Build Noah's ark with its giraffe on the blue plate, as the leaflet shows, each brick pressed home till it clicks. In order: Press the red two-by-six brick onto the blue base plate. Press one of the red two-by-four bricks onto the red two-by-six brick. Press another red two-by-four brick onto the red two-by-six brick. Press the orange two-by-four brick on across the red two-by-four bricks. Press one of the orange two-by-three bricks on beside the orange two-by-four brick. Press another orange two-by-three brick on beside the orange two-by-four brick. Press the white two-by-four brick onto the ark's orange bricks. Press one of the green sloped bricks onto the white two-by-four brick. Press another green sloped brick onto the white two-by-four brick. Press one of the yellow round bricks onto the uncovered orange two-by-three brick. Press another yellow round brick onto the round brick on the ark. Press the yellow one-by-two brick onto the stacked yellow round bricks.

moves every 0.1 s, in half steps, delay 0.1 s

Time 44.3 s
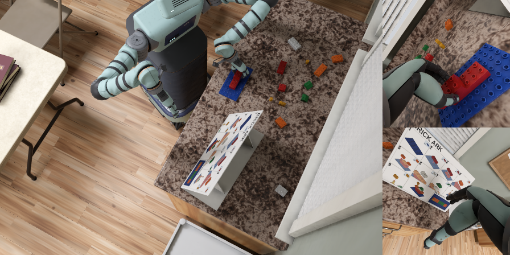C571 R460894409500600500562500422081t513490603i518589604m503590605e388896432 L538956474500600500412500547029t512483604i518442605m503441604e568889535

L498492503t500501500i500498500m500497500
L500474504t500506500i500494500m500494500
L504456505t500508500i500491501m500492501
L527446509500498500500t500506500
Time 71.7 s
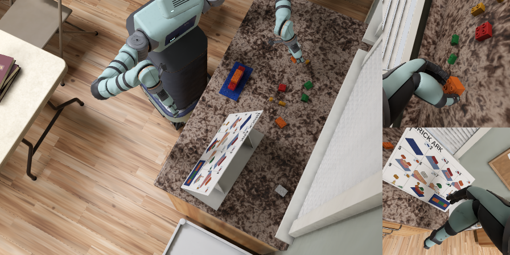C571 R460894409500600500562500422081t513490603i518589604m503590605e387896432 L603948490523596516443500582026t513482604i518443605m504443606e582905577

L389482488502476501500
L391484489502474501500e490462434
L391484489502474501500e484456425
L388484489502476501500
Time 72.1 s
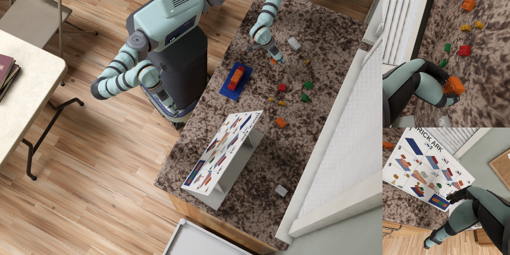C571 R460894409500600500562500422081t513490603i518589604m503590605e387896432 L579945487520596521429500570026t513482604i518443605m504443606e581899567

L388488489502476501500
L391488489502476501500
L397492490502476501500
L407500492500478500500
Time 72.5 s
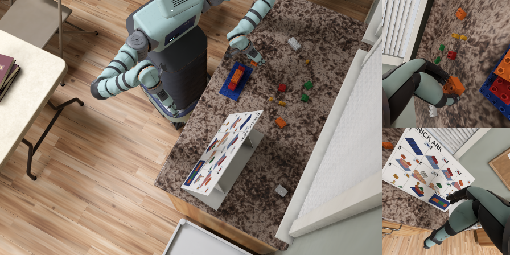C571 R460894409500600500562500422081t513490603i518589604m503590605e387895432 L558943485516596524418499558026t513482604i518443605m504443606e573888549

L437510493500484500500
L465522493
L483526493499498502500
L493522491
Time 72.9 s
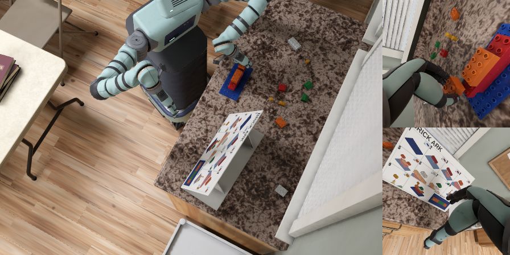C571 R460894409500600500562500422081t513490603i518589604m503590605e387895432 L542946482514595527412499548026t513482604i518443605m504443606e564880536

L496512495
hold
hold
hold
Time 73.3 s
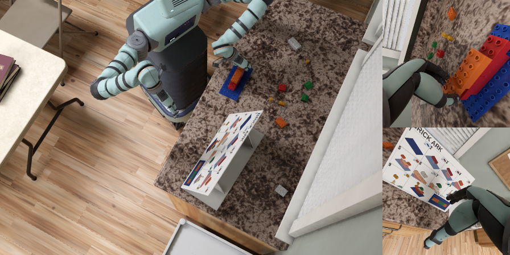C571 R460894409500600500562500422081t513490603i518589604m503590605e387895432 L542949481513596526412499547026t513482604i518443605m504443606e563882533

hold
L499500502
L499502502
L499504502
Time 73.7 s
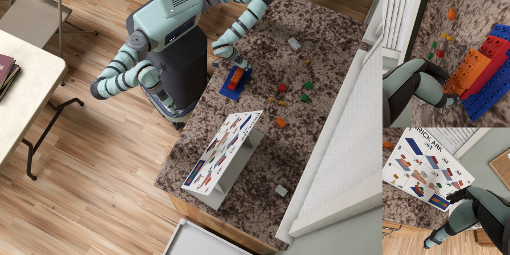C571 R460894409500600500562500422081t513490603i518589604m503590605e387895432 L541949481513596526412499547026t513482604i518443605m504443606e563882533

L499504502
L501504503
L501504503
hold
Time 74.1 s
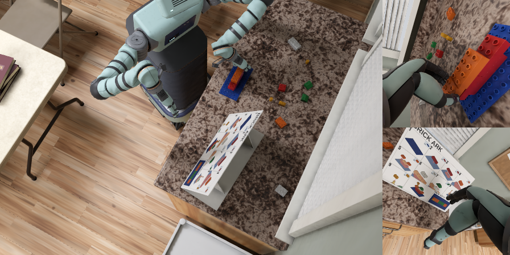C571 R460894409500600500562500422081t513490603i518589604m503590605e387895432 L541950481513596526412499547026t513482604i518444605m504443606e563883532

hold
L501506503t504473491i499517495m500510496
L500510504t504471490i499518494
L500512504m500510496
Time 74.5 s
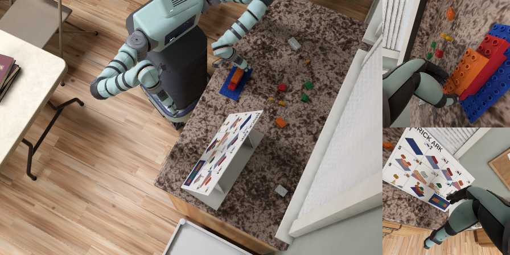C571 R460894409500600500562500422081t513490603i518589604m503590605e387895432 L541951480513596526412499547026t513482604i518444605m503443605e563883532

L501512503
L501512503
L501514505
L502514504
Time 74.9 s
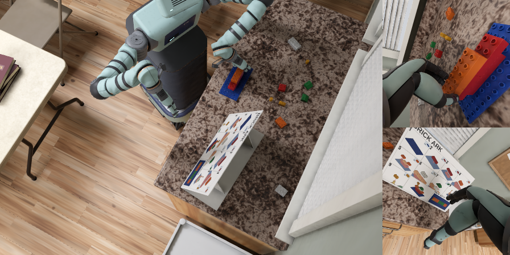C571 R460894410500600500562500422081t513490603i518589604m503590605e387895432 L541952480514596526412500548026t512482604i517444605m503443605e563883531

L502514504
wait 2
L501506505t502485496i500510497m501505498
L501500505t500499500i500500501m500501500
L502498504t500501500i500499500m500499500
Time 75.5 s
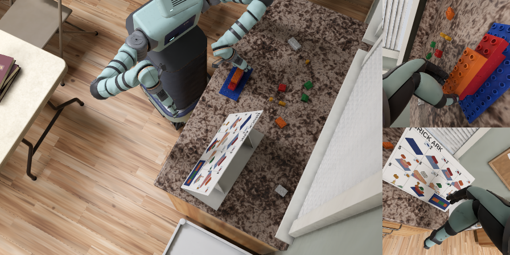C571 R460894409500600500562500422081t513490603i518589604m503590605e387896432 L541951480513596526412499547027t512482604i517443605m503443605e563883532

Lt500501500i500498500m500498500
Lt500501500m500498500
L500494504t500502500i500497500m500497500e504510498
R500496504 L500476504t500507500i500491500m500491500
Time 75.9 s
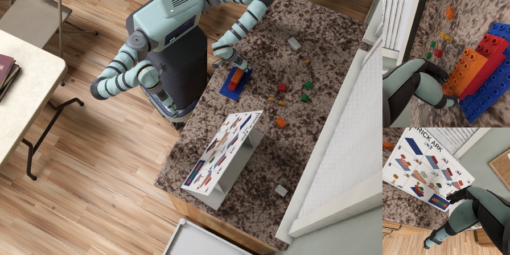C571 R460894409500600500562500422081t513490603i518589604m503590605e387895432 L541951480513596526412499547031t512485604i518441605m503441605e563883532

L501460503t500506500i500491500m500491500
L507462504500508500500t501504500
L518472508497518501500t501501500
L535482511495528504500m501499500
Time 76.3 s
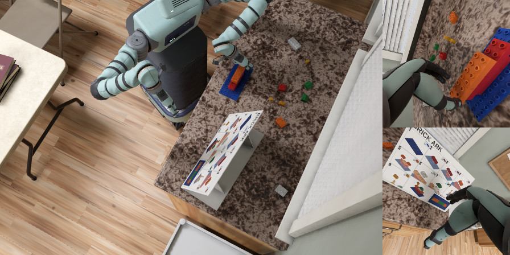C571 R460894409500600500562500422081t513490603i518589604m503590605e387896432 L543945481514596525414499551046t512490604i518432605m503432605e563881535

L549488511495534504500
L560492512495536504500
L564496514494536506500
L568498515494536506500
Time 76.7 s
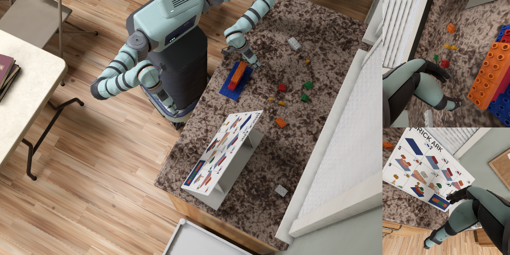C571 R460894409500600500562500422081t513490603i518589604m503590605e387896432 L554943482516597518430498572046t513491604i518432605m504431605e575890549

L571500517495536504500
L572502515495536504500
L572504515497536505500
L574504516497536505500
